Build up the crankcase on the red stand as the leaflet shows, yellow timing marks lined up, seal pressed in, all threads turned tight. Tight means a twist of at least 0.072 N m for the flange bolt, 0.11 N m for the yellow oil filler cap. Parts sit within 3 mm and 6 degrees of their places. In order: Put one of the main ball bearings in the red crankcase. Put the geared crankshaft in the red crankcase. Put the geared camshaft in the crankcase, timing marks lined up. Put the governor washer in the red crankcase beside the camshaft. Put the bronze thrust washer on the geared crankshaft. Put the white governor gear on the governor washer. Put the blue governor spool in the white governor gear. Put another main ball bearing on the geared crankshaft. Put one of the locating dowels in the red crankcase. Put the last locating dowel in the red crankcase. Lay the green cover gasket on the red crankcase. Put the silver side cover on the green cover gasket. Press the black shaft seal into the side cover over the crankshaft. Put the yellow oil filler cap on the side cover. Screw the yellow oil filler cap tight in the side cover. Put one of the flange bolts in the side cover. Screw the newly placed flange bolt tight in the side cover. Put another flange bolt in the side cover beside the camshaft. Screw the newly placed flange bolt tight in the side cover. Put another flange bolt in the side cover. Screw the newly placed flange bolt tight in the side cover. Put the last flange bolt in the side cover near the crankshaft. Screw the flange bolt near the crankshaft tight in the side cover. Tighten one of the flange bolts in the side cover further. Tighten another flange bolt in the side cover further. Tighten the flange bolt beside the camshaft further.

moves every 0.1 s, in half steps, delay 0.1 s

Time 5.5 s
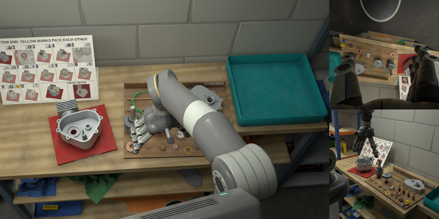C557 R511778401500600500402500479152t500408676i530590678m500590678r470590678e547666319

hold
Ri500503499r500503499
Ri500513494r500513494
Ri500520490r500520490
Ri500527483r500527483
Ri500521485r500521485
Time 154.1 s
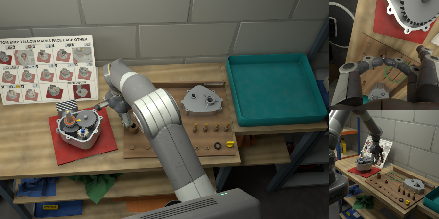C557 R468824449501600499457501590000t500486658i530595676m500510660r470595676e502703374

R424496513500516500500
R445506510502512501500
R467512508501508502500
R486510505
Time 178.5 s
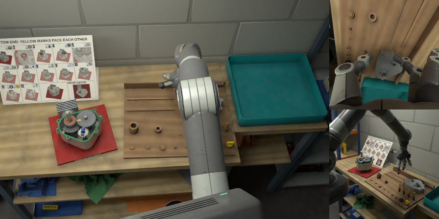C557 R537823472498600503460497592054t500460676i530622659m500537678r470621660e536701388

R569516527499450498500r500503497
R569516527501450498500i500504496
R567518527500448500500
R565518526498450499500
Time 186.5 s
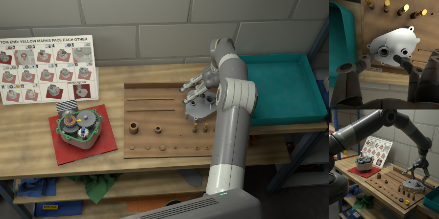C557 R568832485500600500402500481051t500462676i530624658m500536678r470624657e562715398

Rt500484505i500491507m500515504r500491508
Rt500464505i500484512m500529504r500479515
Rt500454500i500474516m500543500r500471518
Rt500464497i500476513m500539496r500476513
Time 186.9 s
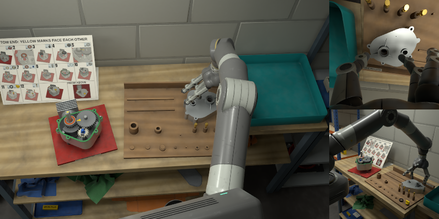C557 R568832484500600500402500481112t500431682i530607670m500566683r470605672e562715398

R501498498i500483508r500486506
Rt500487495
Rt500493497r500498501
Rt500496498
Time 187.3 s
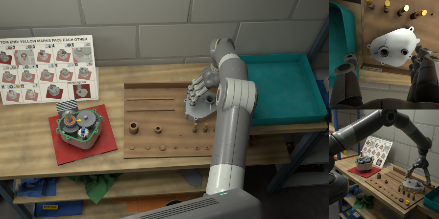C557 R568831484500600500402500481152t500409677i530591678m500590678r470591678e562714398

R500500500500508500500
R498500501500520500500
R498502501500536500500
R496502501500552500500
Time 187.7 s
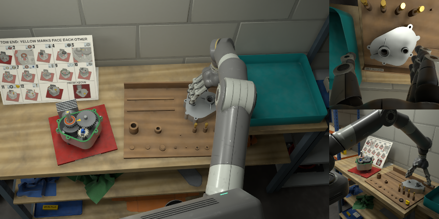C557 R567832484500600500400500497152t500408676i530591678m500590678r470591678e560715398

R494502498500564500500
R494500498500572500500e468500504
R494502500500576500500
R494502500500576500500
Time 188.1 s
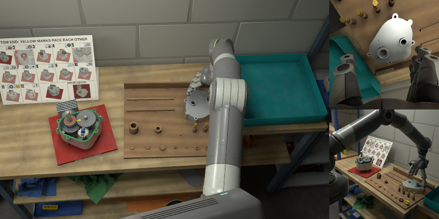C557 R566832484500600500413500549152t500408676i530591678m500590678r470591678e554715399

R496502499500576500500
R496502499500576500500
R494502500500578500500
R494502500500578500500
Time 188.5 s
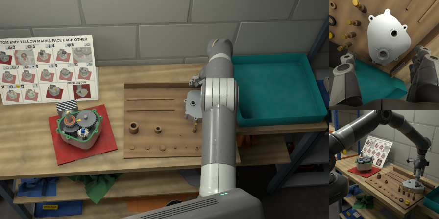C557 R565832484500600500457500590152t500408676i530591678m500590678r470591678e549716399

R494502500500576500500
R494502500500576500500
R494502500500576500500
R494502500500578500500
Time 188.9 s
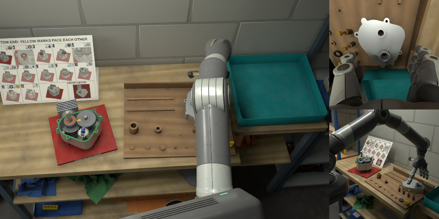C557 R564833485500600500515500599152t500408676i530591678m500590678r470591678e543717400

R494502498500578500500
R496502499501576498500
R494502500501576498500
R494502500500578500500
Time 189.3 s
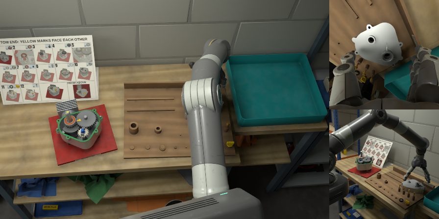C557 R563833484501600500569500573152t500408676i530591678m500590678r470591678e537720400

R496502501500578500500
R496502501502576501500e466516501
R494500500502576501500
R494502498500576500500
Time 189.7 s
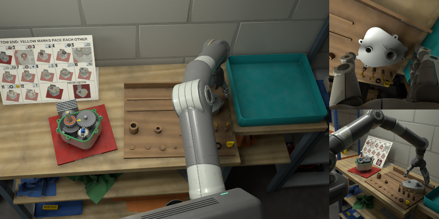C557 R561834485500600500598500520152t500408676i530591678m500590678r470591678e530723401

R496502499500578500500
R496502501500576500500
R494502498501576498500
R492502500501576498500
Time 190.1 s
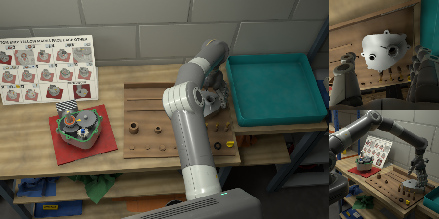C557 R560834484500600500592500461152t500408676i530591678m500590678r470591678e524727401

R496504501500570500500
R498508501500560500500
R498512499500546500500
R496516499500532500500
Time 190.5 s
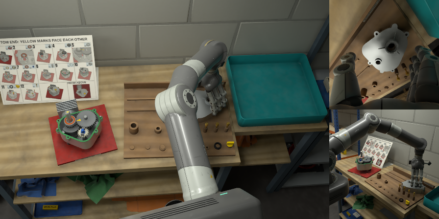C557 R559836485500600500564500424152t500408676i530591678m500590678r470591678e520731401

R498514499500520500500
hold
hold
hold
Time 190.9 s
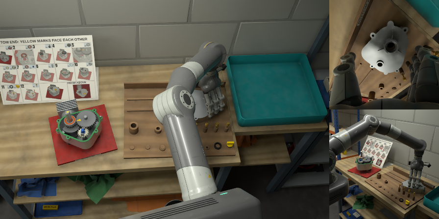C557 R559838484500600500557500418152t500408676i530591678m500590678r470591678e519733402

hold
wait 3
R499516502
R499530504502500501500
R499534504
